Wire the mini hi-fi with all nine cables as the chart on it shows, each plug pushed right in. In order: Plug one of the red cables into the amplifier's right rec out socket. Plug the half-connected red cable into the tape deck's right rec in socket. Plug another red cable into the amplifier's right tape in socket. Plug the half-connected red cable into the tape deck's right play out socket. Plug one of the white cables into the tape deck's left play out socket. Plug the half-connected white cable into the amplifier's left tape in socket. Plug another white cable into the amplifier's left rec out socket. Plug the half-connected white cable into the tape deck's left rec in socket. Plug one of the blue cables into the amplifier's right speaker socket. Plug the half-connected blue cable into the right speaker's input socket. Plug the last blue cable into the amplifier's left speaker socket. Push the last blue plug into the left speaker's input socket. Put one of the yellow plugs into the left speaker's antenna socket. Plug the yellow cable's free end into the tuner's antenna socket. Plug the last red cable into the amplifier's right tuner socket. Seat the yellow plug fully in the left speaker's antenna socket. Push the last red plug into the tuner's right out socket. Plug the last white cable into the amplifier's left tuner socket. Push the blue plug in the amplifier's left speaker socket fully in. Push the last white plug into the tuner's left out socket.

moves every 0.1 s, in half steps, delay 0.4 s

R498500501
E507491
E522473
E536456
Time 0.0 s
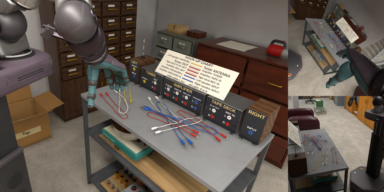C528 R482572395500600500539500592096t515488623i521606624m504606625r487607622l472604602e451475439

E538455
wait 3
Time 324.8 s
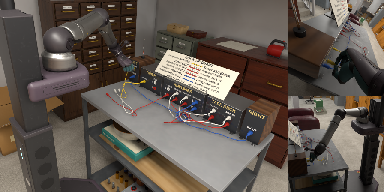C528 R490650634521596520569500428000t518538605i519552607m506544571r490540563l479539557e450552569

hold
R503498500
Ri504482487m500501498r500501499l500501499
hold
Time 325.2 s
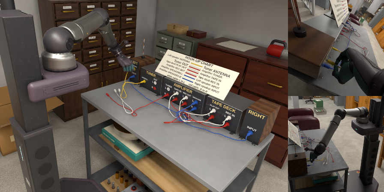C528 R490650634521596520569500428000t518538605i519552608m507544567r490540559l479540554e450552570

hold
R503494500t504525482i506476480r499501499
R504490501t504526480i506475478
R506488503t505527479
R507486501i507474477
Rt505527478
R507488501i507474476l500500499
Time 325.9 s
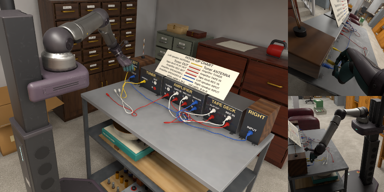C528 R490651634521596520569500428000t518539606i519552608m507545563r490542557l478542551e450552570

hold
hold
hold
R506490500
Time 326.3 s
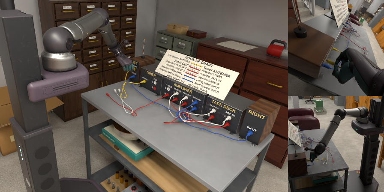C528 R490650634521596519569500428000t517539606i519553608m507545563r490542556l478542551e450551569

R503488497
hold
R506490500
R507492504
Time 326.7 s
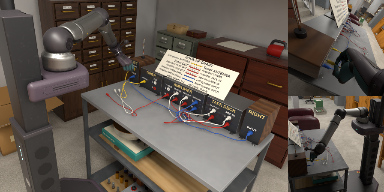C528 R490649634520596519569500428000t517539606i519553608m507545563r490542556l478542551e450551569

R510492507
hold
R510492507
hold
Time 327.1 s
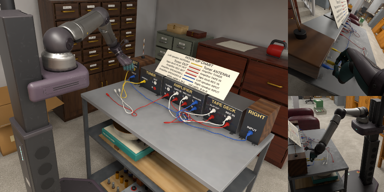C528 R490649634520596519569500428000t517539606i519553608m507545563r490542556l478542551e451550569

hold
hold
R511490505
R511488505
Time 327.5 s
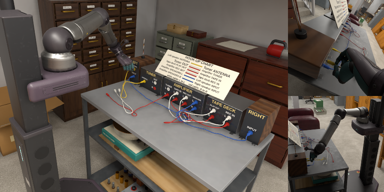C528 R490649634520596519569500428000t517539606i519553608m507545563r490542556l478542551e451551569

R514486508
R516486510
R519486512
R520488514
hold
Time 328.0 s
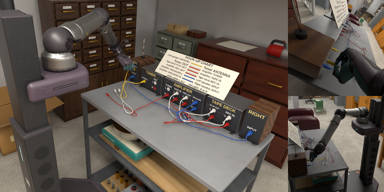C528 R490649634520596519569500428000t516540606i519553608m507545563r490542556l478542551e451551569

hold
R516492512
hold
hold
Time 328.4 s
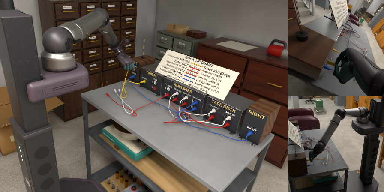C528 R491648634520596519569500427000t515540606i519554609m507545563r490542556l478542551e451552569

R512496511
R509498511
R509498514
R513496515
R515492517
R514490514
